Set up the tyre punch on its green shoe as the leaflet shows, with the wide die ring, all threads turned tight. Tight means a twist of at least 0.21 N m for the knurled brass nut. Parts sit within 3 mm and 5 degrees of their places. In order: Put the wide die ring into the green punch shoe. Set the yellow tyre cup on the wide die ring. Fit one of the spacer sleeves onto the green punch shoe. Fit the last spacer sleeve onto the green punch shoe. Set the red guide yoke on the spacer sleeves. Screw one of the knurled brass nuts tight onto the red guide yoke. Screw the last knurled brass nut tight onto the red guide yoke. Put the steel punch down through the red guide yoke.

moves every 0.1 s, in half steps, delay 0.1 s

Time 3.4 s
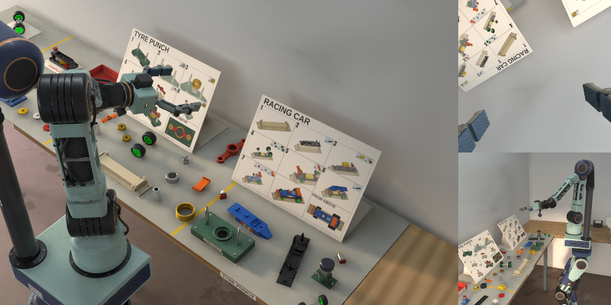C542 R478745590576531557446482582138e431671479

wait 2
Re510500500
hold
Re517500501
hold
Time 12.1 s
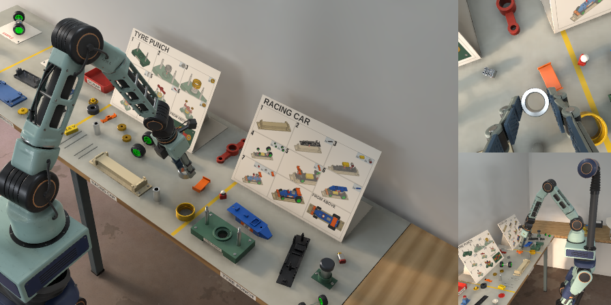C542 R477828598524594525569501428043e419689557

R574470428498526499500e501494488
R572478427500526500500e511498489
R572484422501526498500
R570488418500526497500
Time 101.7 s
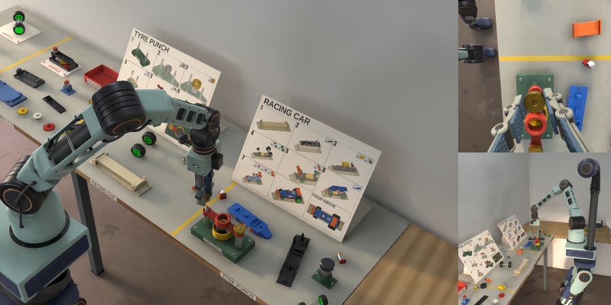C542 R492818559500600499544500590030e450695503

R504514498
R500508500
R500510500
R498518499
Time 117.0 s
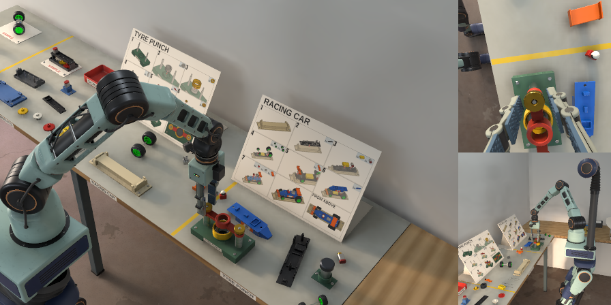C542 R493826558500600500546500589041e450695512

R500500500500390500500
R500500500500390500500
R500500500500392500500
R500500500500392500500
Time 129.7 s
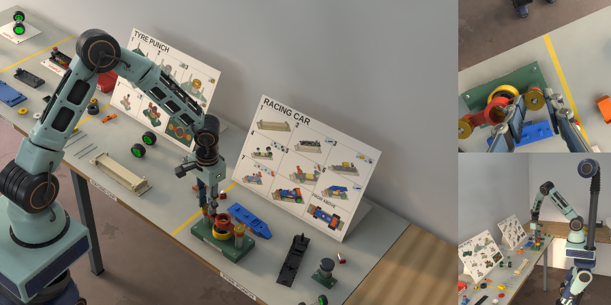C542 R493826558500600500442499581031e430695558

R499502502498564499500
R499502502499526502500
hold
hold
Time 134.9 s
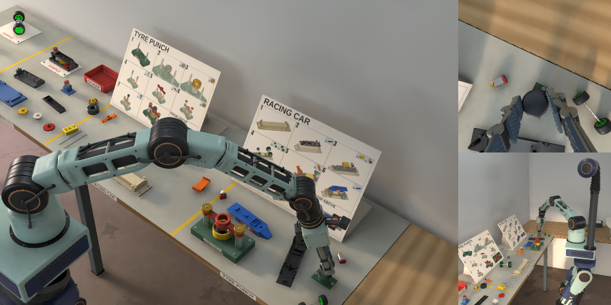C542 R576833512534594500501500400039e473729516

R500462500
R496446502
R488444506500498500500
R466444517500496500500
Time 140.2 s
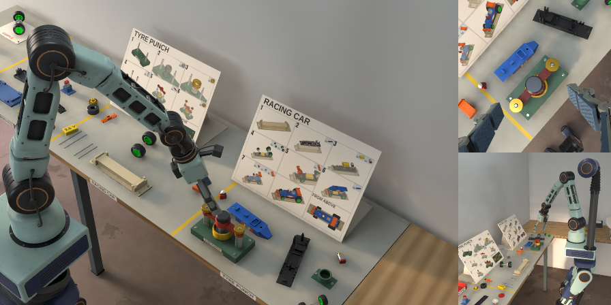C542 R495803545534593510526500404109e413674521

hold
R500500500
hold
hold
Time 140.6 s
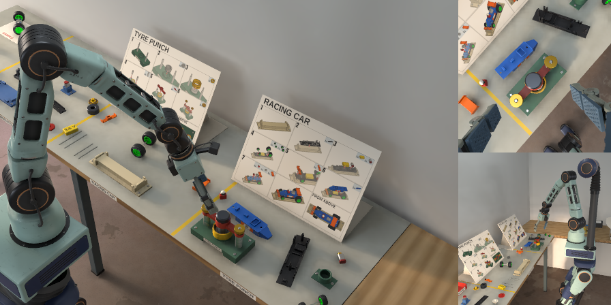C542 R494801544534594509526500404110e410673520

hold
hold
hold
hold
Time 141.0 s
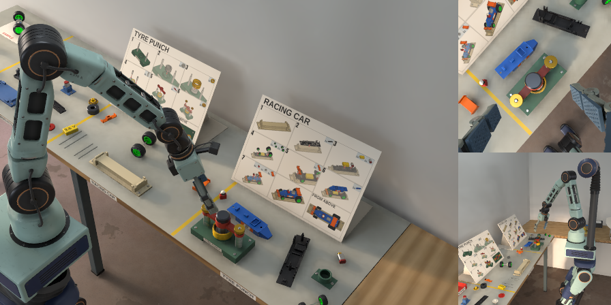C542 R494801544534594509526500404110e410673521

hold
hold
hold
hold
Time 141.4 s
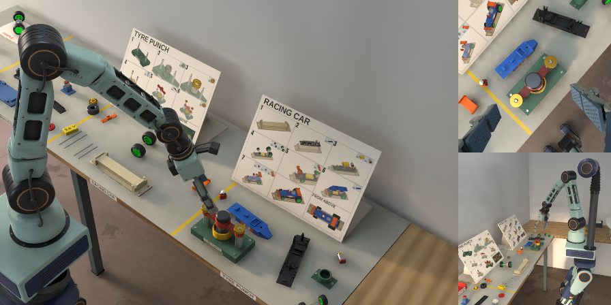C542 R494801544534594509526500404110e410673521

done
